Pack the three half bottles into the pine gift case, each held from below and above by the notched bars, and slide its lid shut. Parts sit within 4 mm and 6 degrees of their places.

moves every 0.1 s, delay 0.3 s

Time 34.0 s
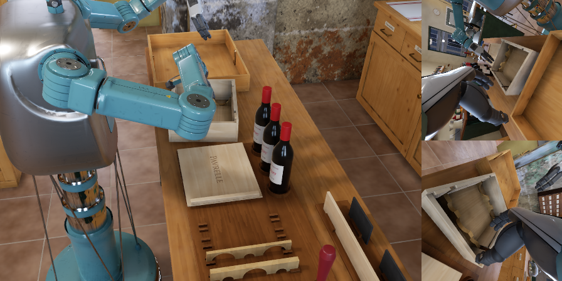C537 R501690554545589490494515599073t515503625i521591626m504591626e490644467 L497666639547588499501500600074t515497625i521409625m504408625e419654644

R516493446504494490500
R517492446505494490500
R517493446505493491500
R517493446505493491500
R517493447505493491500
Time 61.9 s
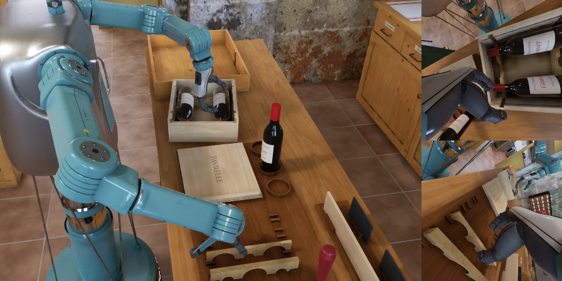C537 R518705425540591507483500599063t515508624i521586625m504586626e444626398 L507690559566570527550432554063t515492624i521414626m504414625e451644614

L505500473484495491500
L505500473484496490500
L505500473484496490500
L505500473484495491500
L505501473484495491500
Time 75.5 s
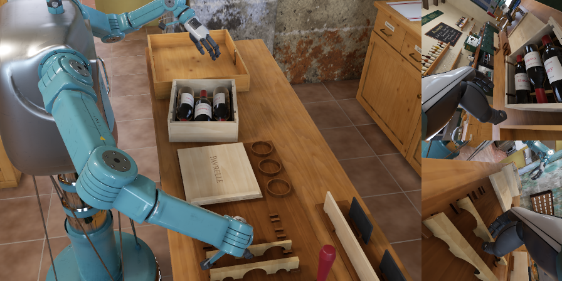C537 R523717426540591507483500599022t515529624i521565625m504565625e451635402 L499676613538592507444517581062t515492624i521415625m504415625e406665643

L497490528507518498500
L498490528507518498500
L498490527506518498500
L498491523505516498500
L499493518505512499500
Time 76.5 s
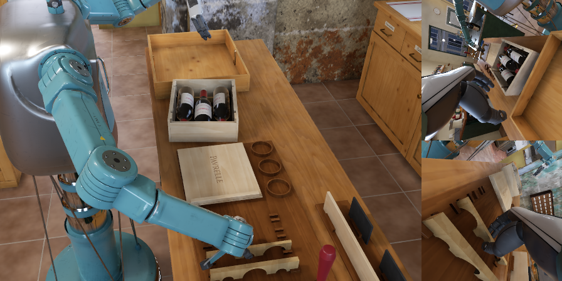C537 R523717426540591507483500599022t515529624i521565625m504565625e451635402 L496666639547588499500501600062t515492624i521415625m504415625e416650648

hold
hold
R501501500
hold
R500500500
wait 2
Rt500504500i500495500m500495500
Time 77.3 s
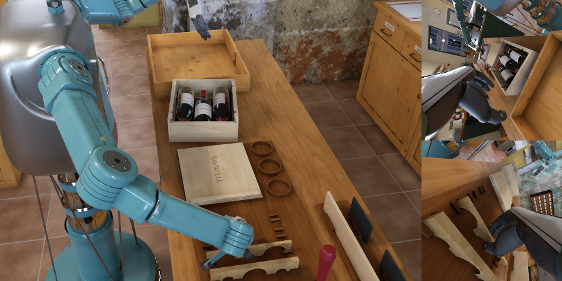C537 R523717426540591507483500599022t515529624i521565625m504565625e452635402 L497666639547588499500500600062t515492624i521415625m504415625e416650648

hold
Ri500495500m500494500
Rt500503500i500495500m500494500
Rt500503500i500495500m500495500
Ri500495500m500494500
Rt500503501i500495500m500494500
Rt500499500i500497500m500499499
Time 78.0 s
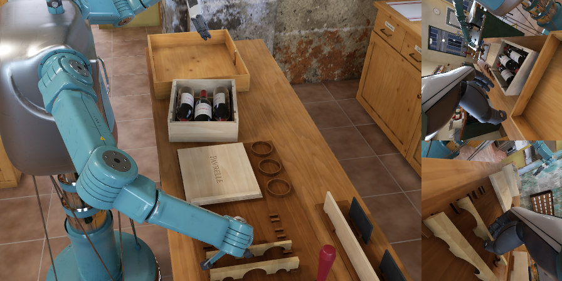C537 R523717426540591507483500599011t515533624i521560625m504559626e451635402 L496666639547588499500500600062t515492624i521415625m504415625e416650648

Rt501506498i500497498m500499498
Rt501513496i500494497m500498498
Rt501517494i499491496m500496498
Rt501514495
Rt501514495i499489496m501494498
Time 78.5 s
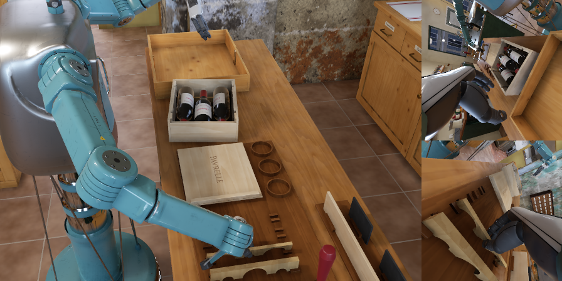C537 R523717426540591507483500599006t515533625i521555626m504554626e451635402 L496666639547588499500500600062t515492624i521415625m504415625e416650648

hold
hold
R500488500
R500475501
R498469512
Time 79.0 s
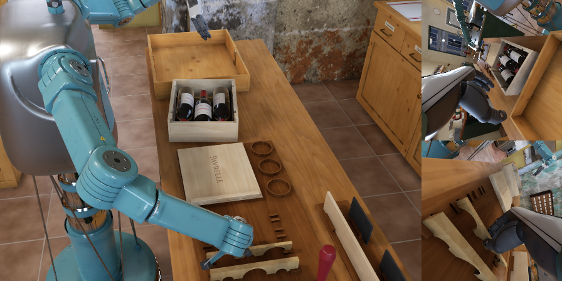C537 R523717426540591507483500599003t515537624i521555625m505555626e451635402 L496666639547588499500500600062t515492624i521415625m504415625e416650648

R495471526
R493477540
R491483550
R491486554
R491486554
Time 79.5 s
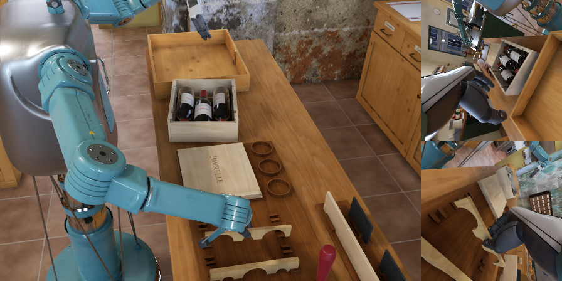C537 R522704433540591506483501599003t515537624i521554625m505555626e447629399 L496666639547588499500500600062t515492624i521415625m504415625e416650648

R491486554
R490486555
R490487555
R490488555e519507510
R490490554
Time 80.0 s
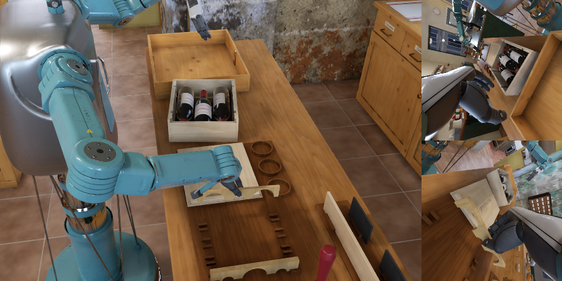C537 R517697462540591506483501599003t515537624i521554625m505555626e448628399 L496666639547588500500500600062t515492624i521415625m504415625e416650648

R491490555501501500500
R490494555
R490495555500502500500
R490496555500503500500
R490497556
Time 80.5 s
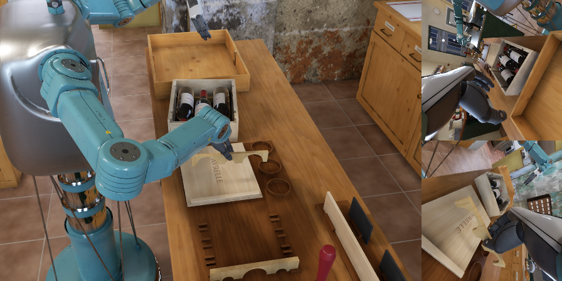C537 R512691491540591507483500599003t515537624i521554625m505555626e458633406 L497666639547588500500500600062t515492624i521415625m504415625e416650648

R489499556501502500500
R489500556500503500500
R490500556500503500500
R490500556500503500500e523513551
R489501555e519511553
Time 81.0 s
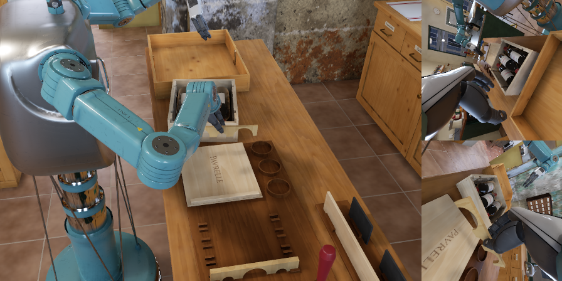C537 R507689521541591505487500599003t515537624i521554625m505555626e475642423 L497666639547588500500500600062t515492624i521415625m504415625e416650648

R489500555501502500500e514510555
R489500555501503500500
R490500556500503499500
R490501556500502499500t502514495i500491496m500493496
R490500555500502500500
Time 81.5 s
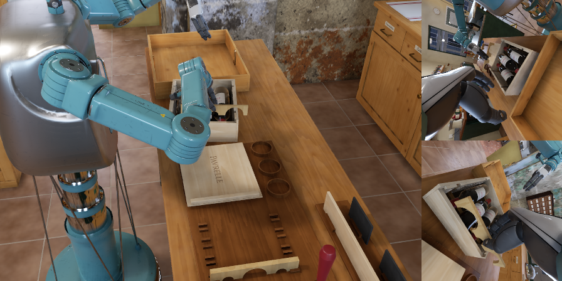C537 R501689551540592503492500600003t515537624i521554625m505555626e486649451 L497666639547588500500500600062t515492624i521415625m504415625e416650648

R489500555501502500500
R489500555501503499500
R490501555e487493554
R492503552500502500500e487483550
R495508541e488481539
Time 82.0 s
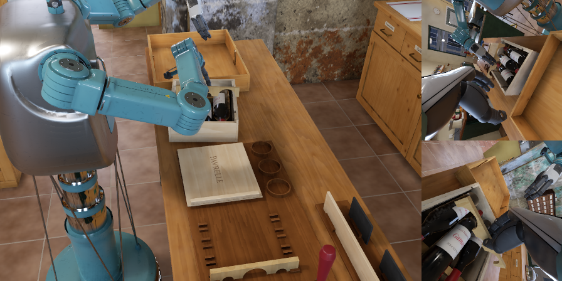C537 R496690581540591501497500600003t516536624i522554625m505554625e486652482 L497666639547588500500500600062t515492624i521415625m504415625e416650648

R498510528e490486526
R501507513501500499500e495494512
hold
R501501500
R500500500
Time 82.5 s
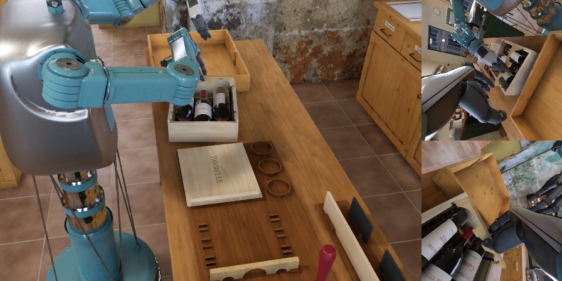C537 R493693602541591499500501600003t516536624i522554625m505554625e480645506 L496666639547588500500500600062t515492624i521415625m504415625e416650648

hold
R500501501500497499500
R500503503499495498500
R499506502
R499508501
R500509500
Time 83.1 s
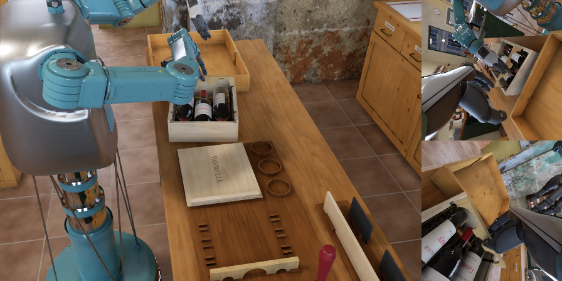C537 R493693603542591500498500600003t516536624i522554625m505554625e479645507 L496666639547588499500500600062t515492624i521415625m504415625e416650648

R500508500
R500505500
R500502500
hold
hold
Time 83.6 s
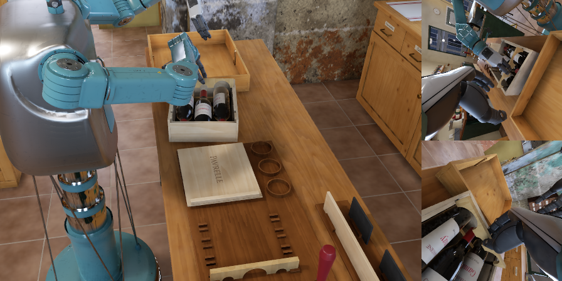C537 R493697603543590501496501600003t516536624i522554625m505554625e478646507 L497666639547588499500500600062t515492624i521415625m504415625e416650648

R500508499502500500500
R500516499504500500500
R501516498510500500500
R500512498515500500500
R500510497515500500500
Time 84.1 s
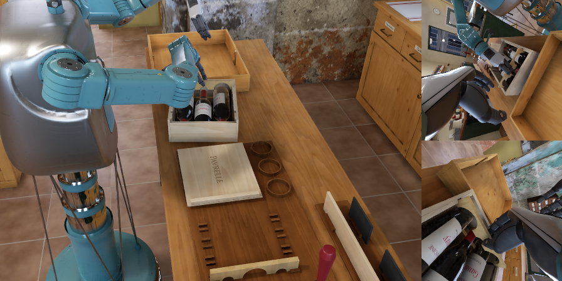C537 R493700603543590502496499600003t516536624i522554625m505554625e478648507 L496666639547588499500500600062t515492624i521415625m504415625e416650648

R499509498513499500500
R500510499t503514495i498491497m500493497
R500511500503500500500
R501508500
hold
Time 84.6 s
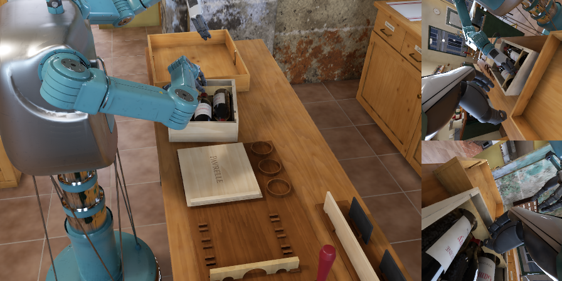C537 R492706603543588523495477597003t515537624i522554625m504555625e478659497 L496666639547588499500500600062t515492624i521415625m504415625e416650648

hold
R501501500t502507498i500495498m500496498
R501500500t500499500i501500500m500499500
Ri500501500m500501500
R501500500t500499500i500502500m500502500
R500499500t500498500i499502500m500503500
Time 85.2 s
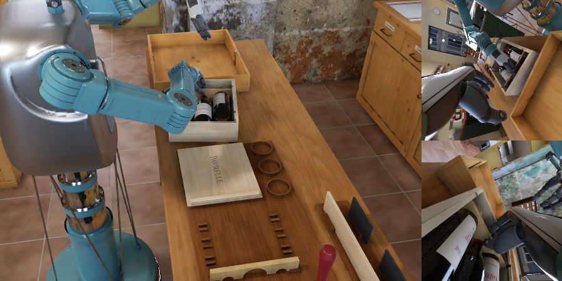C537 R492708603543587524495476597003t515537624i521554625m504555626e477661496 L496666639547588499500500600062t515492624i521415625m504415625e416650648

Rt500497500i500503500m500503500
hold
Ri500504500m500503499
R499499500t500500501
R496490498i500502500
R492478495e508491494
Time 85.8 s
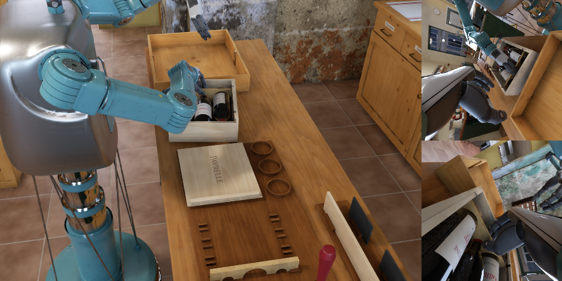C537 R492708603543587524495476597011t515533624i521558626m504559626e477661496 L497666639547588499500500600062t515492624i521415625m504415625e416650648

R490467491e512485491
R492463485
R498471471499500500500
R504484456498499500500
R509495447498499500500
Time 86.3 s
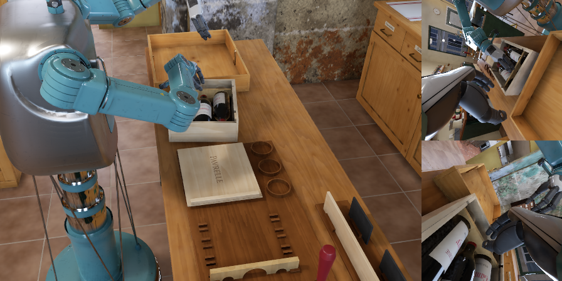C537 R490699601543587524495476597014t515533625i521561626m504562625e480658494 L496666639547588499500501600062t515492624i521415625m504415625e416650648

R511500444498499500500
R512502444497499500500e507491446
R511502444497499500500e504487446
R512502444497499499500
R512503444497499499500
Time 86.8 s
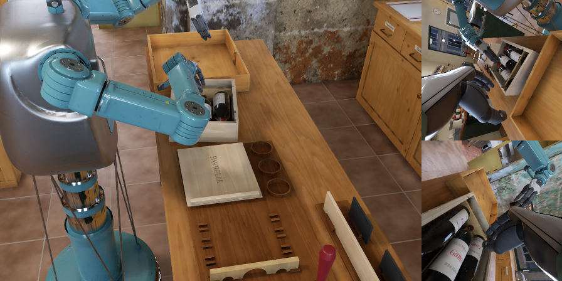C537 R492691578543587523494478597014t515533625i521561626m504562625e486654472 L497666639547588499500501600062t515492624i521415625m504415625e416650648

R511503444497499500500
R511503444
R511502445498499500500
R512502445497499500500
R512502445497499500500e477474456
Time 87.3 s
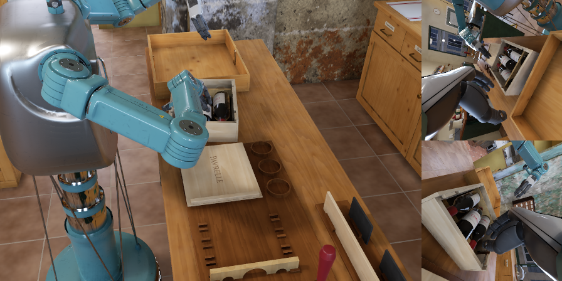C537 R497692551544587520492482598014t515533625i521561626m504562625e485648443 L497666639547588499500501600062t515492624i521415625m504415625e416650648

R511502445498499500500e474473459
R511501445498499500500
R511502444498499500500
R512502445498499499500
R511502445497499499500
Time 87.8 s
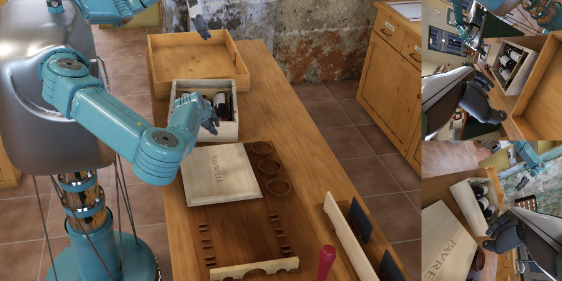C537 R503693519544588517490486598014t515533625i521561626m504562625e472636418 L497666639547588499500501600062t515492624i521415625m504415625e416650648

R511502445497499500500
R511502445498499500500
R511501445498499500500
R511501445498498499500
R511501445497498499500
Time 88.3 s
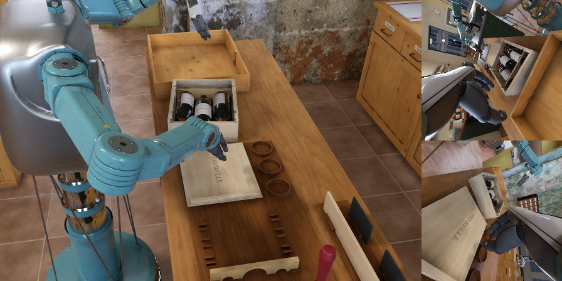C537 R509694489545588514488490599014t515533625i521561626m504562625e455628403 L496666639547588499500501600062t515492624i521415625m504415625e416650648

R511502445
R511502445498499500500
R511502446497499499500
R511502445497499499500
R511502445
